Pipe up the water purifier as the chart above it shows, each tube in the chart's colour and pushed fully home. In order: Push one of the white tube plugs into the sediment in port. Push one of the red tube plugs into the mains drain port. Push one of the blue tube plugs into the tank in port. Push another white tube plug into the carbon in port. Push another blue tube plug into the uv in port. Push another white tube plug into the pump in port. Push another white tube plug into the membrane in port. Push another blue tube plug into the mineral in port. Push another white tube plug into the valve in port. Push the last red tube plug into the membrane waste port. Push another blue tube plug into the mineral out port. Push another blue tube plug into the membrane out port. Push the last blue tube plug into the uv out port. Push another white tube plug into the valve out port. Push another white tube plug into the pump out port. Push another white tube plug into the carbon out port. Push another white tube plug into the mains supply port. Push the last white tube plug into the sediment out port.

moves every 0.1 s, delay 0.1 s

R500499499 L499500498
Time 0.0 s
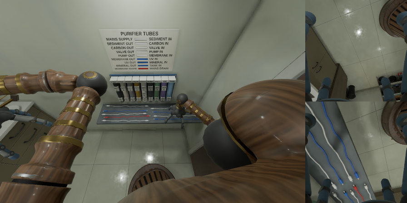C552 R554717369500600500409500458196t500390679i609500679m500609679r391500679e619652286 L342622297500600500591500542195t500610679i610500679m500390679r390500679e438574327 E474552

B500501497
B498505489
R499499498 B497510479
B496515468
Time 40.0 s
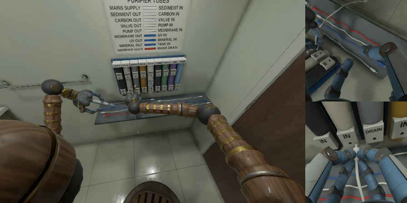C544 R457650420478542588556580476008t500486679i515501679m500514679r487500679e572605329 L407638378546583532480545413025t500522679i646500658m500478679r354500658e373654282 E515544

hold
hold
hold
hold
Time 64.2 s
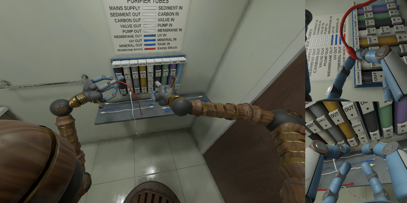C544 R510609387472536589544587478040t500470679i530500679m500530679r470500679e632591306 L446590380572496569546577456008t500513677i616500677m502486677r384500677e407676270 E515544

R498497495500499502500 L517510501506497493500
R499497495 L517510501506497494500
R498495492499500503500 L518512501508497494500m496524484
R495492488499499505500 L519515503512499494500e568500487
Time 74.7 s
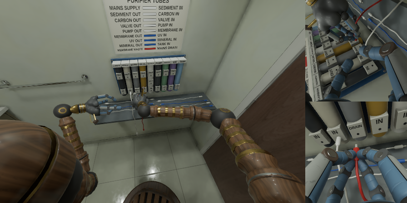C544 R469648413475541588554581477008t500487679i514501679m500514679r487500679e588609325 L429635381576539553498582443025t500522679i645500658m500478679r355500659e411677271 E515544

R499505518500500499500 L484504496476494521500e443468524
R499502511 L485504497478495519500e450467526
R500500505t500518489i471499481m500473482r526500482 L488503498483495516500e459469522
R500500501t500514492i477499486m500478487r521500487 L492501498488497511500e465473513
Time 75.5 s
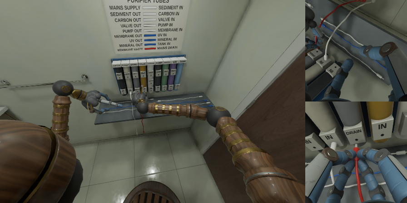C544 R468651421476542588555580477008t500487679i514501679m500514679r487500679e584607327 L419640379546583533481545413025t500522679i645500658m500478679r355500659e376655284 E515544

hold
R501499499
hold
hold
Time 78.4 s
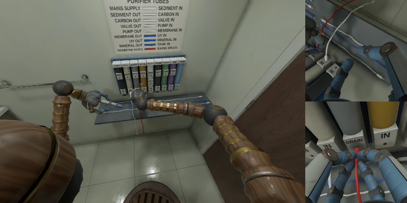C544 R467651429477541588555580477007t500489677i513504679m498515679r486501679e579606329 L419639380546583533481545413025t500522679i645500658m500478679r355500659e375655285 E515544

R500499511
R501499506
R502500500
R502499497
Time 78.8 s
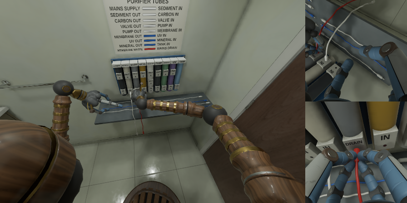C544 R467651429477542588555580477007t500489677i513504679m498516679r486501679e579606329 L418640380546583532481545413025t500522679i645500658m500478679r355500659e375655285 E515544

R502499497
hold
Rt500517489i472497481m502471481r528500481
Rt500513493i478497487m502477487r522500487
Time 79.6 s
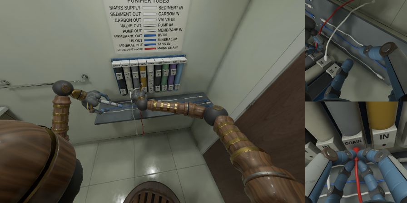C544 R467651428477541588555580477009t500486678i514502679m498515679r486499679e580606328 L419640379546583532481545413025t500522679i645500658m500478679r355500659e376655284 E515544

Rt500484502i517499501m501517502r484501502
Rt500492501i511500502m500510502r489500502
R500499499t500498500i504500501r496500501
Rt500501500
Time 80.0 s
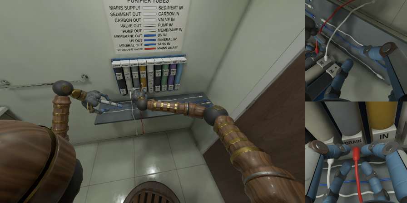C544 R467651428477541588555580477041t500469679i530500679m500530679r470500679e580606328 L419640379546583532481545413025t500522679i645500658m500478679r355500659e376655284 E515544

hold
Rr501500500
hold
R501499499
R501498499
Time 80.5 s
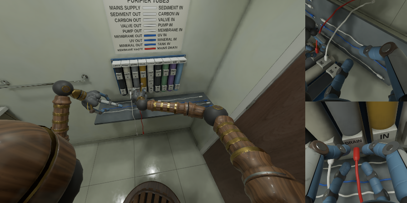C544 R467651428477541588555580477040t500470679i530500679m500530679r470500679e580606328 L419640379546583532481545413025t500522679i645500658m500478679r355500659e376655284 E515544

R502496498
R503493495
R505488492
R507481488 L504499499
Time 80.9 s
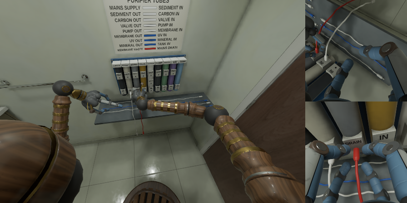C544 R468649427477541588555580477040t500470679i530500679m500530679r470500679e581606328 L419640379546583532481545413025t500522679i645500658m500478679r355500659e376655284 E515544

R511472482 L513500501499500501500e492492503
R517466477 L525501504498500503500e482482507
R528464475500501501500 L539501507497500505500e475471516
R540467477 L553502509496500505500e478466530
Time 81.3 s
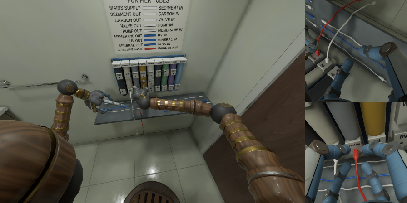C544 R474636418477541588555580478040t500470679i530500679m500530679r470500679e593599327 L427641381543585530479542412025t500522679i645500658m500478679r355500659e369648287 E515544

R552475483500500501500 L562504511495501506500e494472546
R560482488500500502500 L566504513495501507500e512479557
R563486490500500502500 L566504513495501506500e522482559
R563488490500500502500 L564504512495501506500e527482558
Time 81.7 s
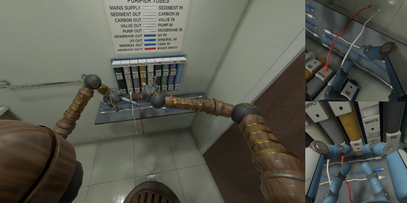C544 R494627412476540589553582477040t500470679i530500679m500530679r470500679e611596320 L450643385536590524475534409025t500522679i645500658m500478679r355500659e369639304 E515544

R562488490500500502500 L562504511495500506500e533481557
R562487490501500502500 L563504511496500506500e539481555
R564487490501500502500 L564505512496500506500e546481553
R565487490500500502500 L564508513495499506500e548477550
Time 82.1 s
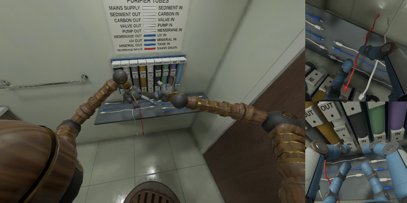C544 R520621407475538589551583478040t500470679i530500679m500530679r470500679e634593304 L477645390526595516472523407025t500522679i645500658m500478679r355500659e383630330 E515544

R565487490500500502500 L561515514495495506500e541461548
R565487490500500502500 L556523517495489507500e540460542
R564487490500500502500 L550531520494484507500e552479532
R563487490500500502500 L546537520494481506500e560497522
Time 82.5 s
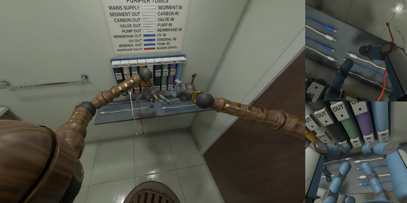C544 R549616403474537589548585478040t500470679i530500679m500530679r470500679e653587281 L504653397514599509478511403025t500522679i645500658m500478679r355500659e403615351 E515544

R560488490500500502500 L541539519495480506500e558503515
R554488491500500502500 L535535517496482506500
R540491494 L524525512498487504500
R524494496 L514515508500492502500
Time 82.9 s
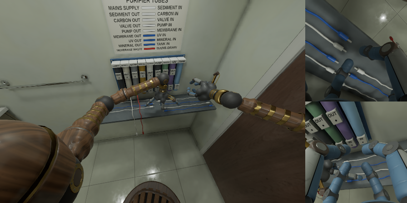C544 R575611398473536589545587478040t500470679i530500679m500530679r470500679e665577259 L522669405501600501506501400025t500522679i645500658m500478679r355500659e428614358 E515544

R509496498500500500500 L504507504500496500500
R500498499
hold
hold
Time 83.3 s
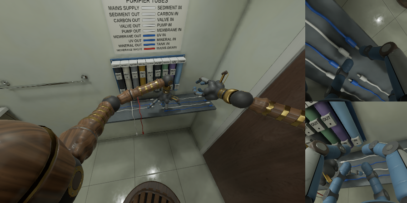C544 R582609397472536589545587479040t500470679i530500679m500530679r471500679e666572254 L526674407499600499514500401025t500522679i645500658m500478679r355500659e435615359 E515544

hold
hold
R497499499 L498500500
L497500500
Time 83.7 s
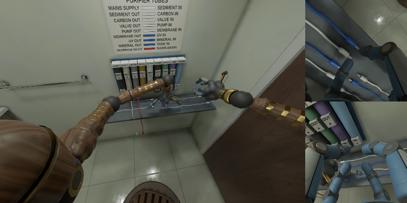C544 R582609397473536589545587478040t500470679i530500679m500530679r471500679e666572253 L526674407499600500514500401025t500522679i645500658m500478679r355500659e434615359 E515544

hold
hold
hold
L501504499
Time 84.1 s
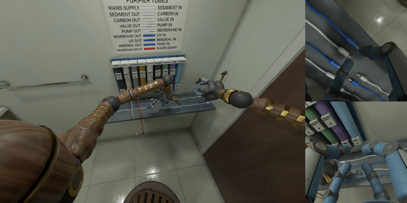C544 R582609397473536589545587478040t500470679i530500679m500530679r471500679e667573254 L526674407499600500514500401025t500522679i645500658m500478679r355500659e434615359 E515544

L503510499
L504517498
L504520498501500499500
L503518498e503506497
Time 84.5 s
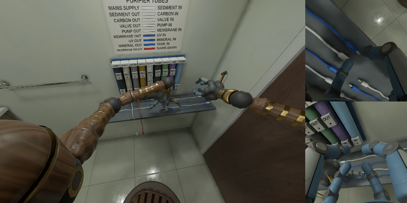C544 R582610397473536589545587478040t500470679i530500679m500530679r471500679e666573254 L528680407499600500514500401025t500522679i645500658m500478679r355500659e436617358 E515544

R498499499 L500514499
L499509499
L499506499t500498500m500502500
Lt500496500m500503501
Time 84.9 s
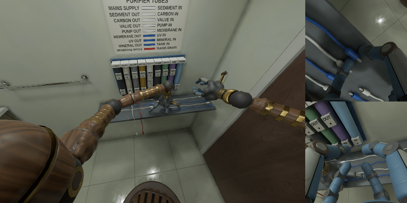C544 R582610397473536589545587478040t500470679i530500679m500530679r471500679e666573254 L528685407500600500514500401023t500521678i645500658m500479678r355500659e436620357 E515544

hold
Lt500496501m500504501
Lt500496501m500504501
Lt500496500m500504500
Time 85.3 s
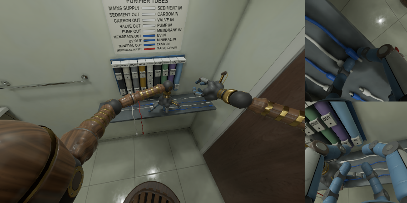C544 R582610398473536589545587478040t500470679i530500679m500530679r471500679e666573254 L528685407500600500514500401013t500516679i645500658m500483679r355500659e436620357 E515544

Lt500499500m500501500
Lt500493495i497500503m500511493r501500500
Lt500486491i495500505m500522486r504500503
Lt500481488i492500506m500528481r507500506
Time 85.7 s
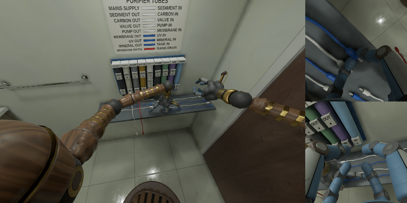C544 R582610398473536589545587478040t500470679i530500679m500530679r471500679e666573254 L528685407500600500514500401009t500514678i644500659m500486678r358500661e436620357 E515544

Lt500482489i492500506r506500505
L498499499i492500506m500526482r505500504
L498495499i492500505r505500503
L499488500i492500505r504500503
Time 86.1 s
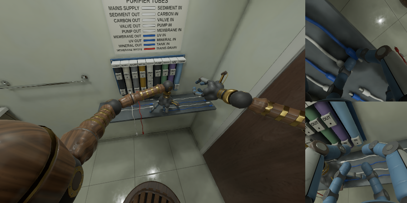C544 R582610398473536589545587478040t500470679i530500679m500530679r471500679e666573254 L528685407500600500514500401008t500513678i635500666m500486678r367500668e436620357 E515544

L499483499i492500505r502500501
L499485498i492500505
L499490499i491500505
L499494500i491500504
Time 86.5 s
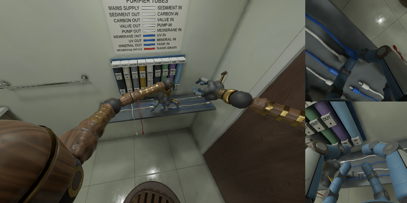C544 R582610397473536589545587478040t500470679i530500679m500530679r471500679e666573254 L528680407500600501514501401007t500513678i624500673m500486678r375500673e436618358 E515544

hold
Li496500502
hold
hold
L499495498502502498500
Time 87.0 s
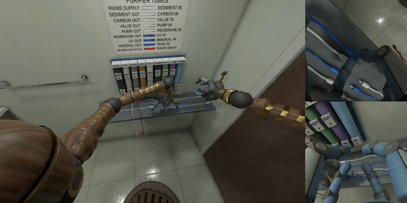C544 R582610397473536589545587478040t500470679i530500679m500530679r471500679e666573254 L528679407500600500514500401007t500513678i616500677m500486678r376500674e436618358 E515544

L499491497504504496500
L498485497506507494500e483499499
L498480496509510492500e476499497
L498473495512513489500e469503493
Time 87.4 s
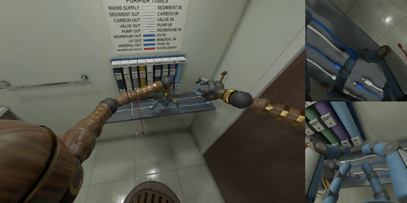C544 R582610397472536589545587478040t500470679i530500679m500530679r471500679e666573254 L528674406507599508506507400007t500513678i616500677m500486678r376500674e431618357 E515544

L498468494514515487500e464507489
L497463493517518485500e459510485
L498459492519520483500e457512480
L498457492519521482500e458514476
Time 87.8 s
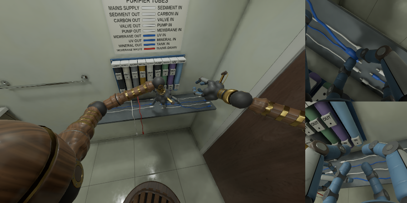C544 R582610397472536589545587479040t500470679i530500679m500530679r471500679e666573254 L529658404532591526485532406007t500513678i616500677m500486678r376500674e414620353 E515544

L499457493519521482500e462516474
L500457492520520482500e467518473
L501455490521520483500e472518473
L503453488522519483500e477516474
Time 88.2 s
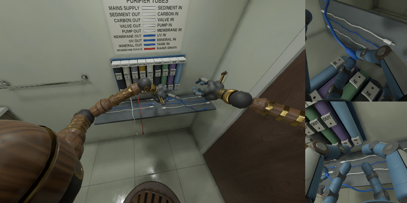C544 R582610398473536589545587478040t500470679i530500679m500530679r471500679e667573254 L530638401563569536471564429007t500513678i616500677m500486678r376500674e397626342 E515544

L505451487522518482500e481514477
L506449485522518483500
L507447484523518483500
L508447484524517482500
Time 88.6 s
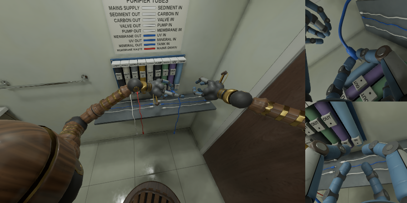C544 R582609398473536589545587478040t500470679i530500679m500530679r471500679e667573254 L534615395587538533475590464007t500514678i616500677m501487677r376500674e388632333 E515544

R499499499 L509450485523516482500e493497496
R498497496500500502500 L508461488520514483500e498499499
R496495492500499503500 L506472493517510484500m497525483r495500497
R494492488499499504500 L506484496513507484500
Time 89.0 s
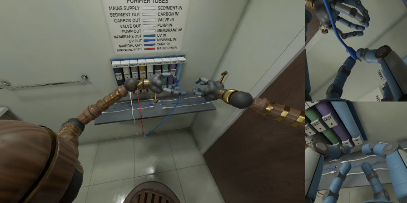C544 R582609397472536589543588478040t500470679i530500679m500530679r471500679e667573254 L538594389598506519495600499007t500514678i616500677m501487677r376500674e384632330 E515544

R493488484499499506500 L505495500510505483500
R491487481499498507500e503501488 L505503502508504483500e528535484
R489488480498498508500 L504512504505502484500e551552469
R488488481498498508500 L502520507503500484500e566561458
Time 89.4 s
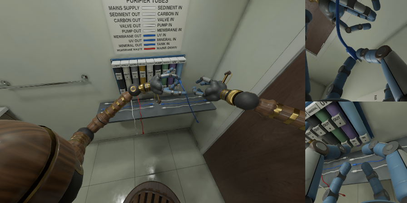C544 R578604390467534588535591478040t500470679i530500679m500530679r471500679e668573249 L540591389597480511519597514007t500514678i616500677m501487677r371500671e395647323 E515544

R488488482499498508500 L502528508501499483500e567557455
R486491484499498509500 L502535511500498481500e561544458
R481496488498498510500 L503540512499497481500e554531464
R476503494498498510500 L501541513498497481500e545520472
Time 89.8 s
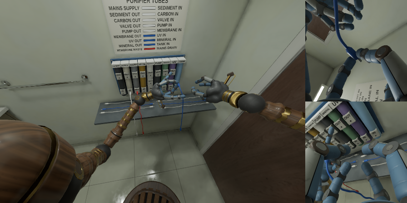C544 R572600383460532586523594476040t500470679i530500679m500530679r471500679e669575244 L540603394589456512542589515007t500514678i616500677m501487677r371500671e420669306 E515544

R473512503498498510500 L500537512498497484500e534512483
R472517509498498509500 L500528510498497488500e522506493
R475517510499498507500 L500519506499498491500e513502499
R480513507499499505500 L500510503499499494500
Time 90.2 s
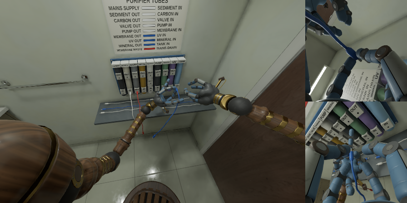C544 R560605385453528584510596474040t500470679i530500679m500530679r471500679e666588250 L541618399577438517560578515007t500514678i616500677m500487677r371500671e435675297 E515544

R486509504499499504500 L500503500
R492505502
R496501500500500501500
hold
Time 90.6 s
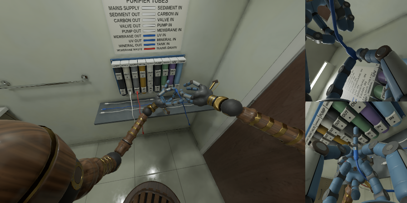C544 R555609387451526583505596473040t500470679i530500679m500530679r471500679e663597255 L541620399574435517563576515007t500514678i616500677m501487677r371500671e437675297 E515544

hold
hold
Lt501482488m497525484
hold
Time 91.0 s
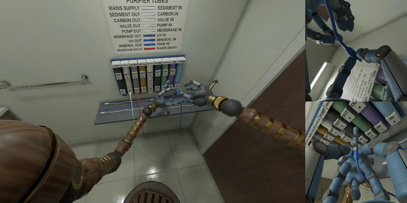C544 R555609387451526583505596473040t500470679i530500679m500530679r471500679e663597255 L541620399574435517563576514007t500514678i616500677m501487677r371500671e437675297 E515544

hold
hold
hold
hold
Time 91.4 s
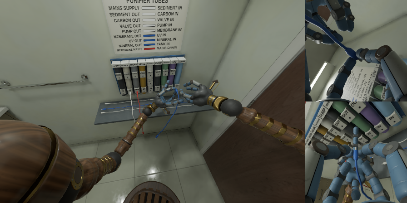C544 R555609387451526583505596473040t500470679i530500679m500530679r471500679e663597255 L541619399574435517563576514007t500513678i616500677m500486678r371500671e437675297 E515544

hold
hold
hold
hold
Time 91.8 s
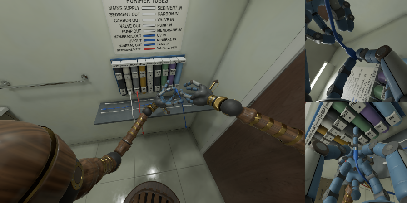C544 R555609387451526583505596473040t500470679i530500679m500530679r471500679e663597255 L541620399574435517563576514007t500513678i616500677m500486678r371500671e437675297 E515544

hold
hold
hold
hold
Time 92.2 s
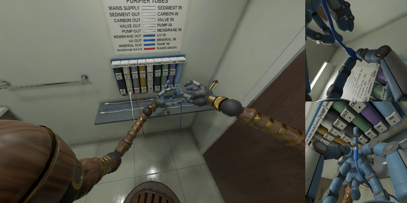C544 R555609387451526583505596473040t500470679i530500679m500530679r471500679e663597255 L541619399574435517563576514007t500513678i616500677m500486678r371500671e437675297 E515544

hold
hold
hold
hold
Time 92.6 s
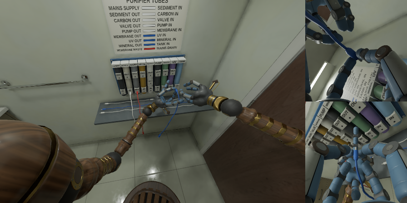C544 R555609387451526583505596473040t500470679i530500679m500530679r471500679e663597255 L541619399574435517563576514007t500513678i616500677m500486678r371500671e437675297 E515544

hold
hold
hold
hold
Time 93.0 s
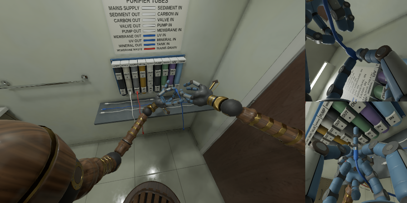C544 R555609387451526583505596473040t500470679i530500679m500530679r471500679e663597255 L541620399574435517563576514007t500513678i616500677m500486678r371500671e437675297 E515544

hold
hold
hold
hold
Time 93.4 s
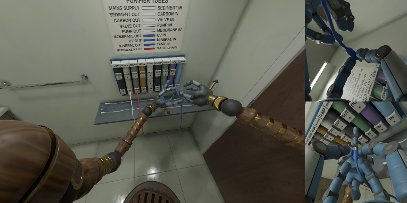C544 R555609387451526583505596473040t500470679i530500679m500530679r471500679e663597255 L541619399574435517563576514007t500513678i616500677m500486678r371500671e437675297 E515544

hold
hold
R494503501501501500500
R488507503503501500500t500503500i497500500m500497500r503500500
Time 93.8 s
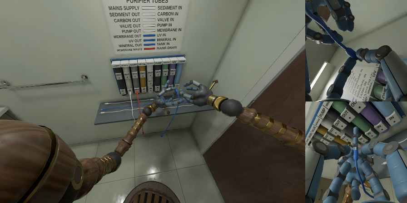C544 R555609387451526583505596473040t500470679i530500679m500530679r471500679e663597255 L541619399574435517563576514007t500513678i616500677m500486678r371500671e437675297 E515544

R484511505503502500500t500502499i496500499m500496499r503500499
R482513506503502500500t500506497i491500496m500491496r509500496
R482512506t500501499i498500499m500498499r502500499
R485510506t500503499i495500498m500495498r505500498 L498499499
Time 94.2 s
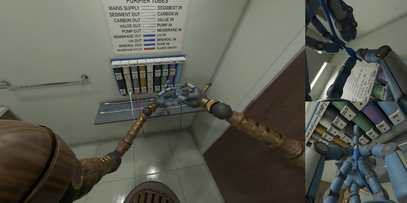C544 R549615390452522585504597477030t500475677i524500677m500524677r476500677e658610258 L541620399574436517563576514007t500513678i616500677m500486678r371500671e437675297 E515544

R488507505t500506498i492500497m500492497r508500497
R492504503t500499502i502500502m500502502r498500502
R495501501t500500502i501500503m500501503r499500503
Rt500501502i501500503m500501503r499500503
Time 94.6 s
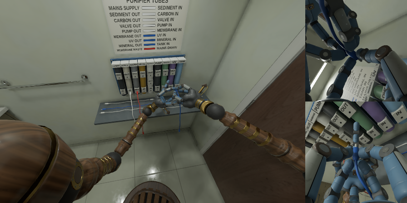C544 R545618392453522585504597477026t500477678i522500677m500522677r479500677e654616262 L541620399574435517563576514007t500513678i616500677m500486678r371500671e437675296 E515544

Rt500504501i497500501m500497501r503500501
Rt500504500i495500500m500495500r505500500
Rt500505500i495500500m500495500r505500500
Rt500505500i494500500m500494500r505500500
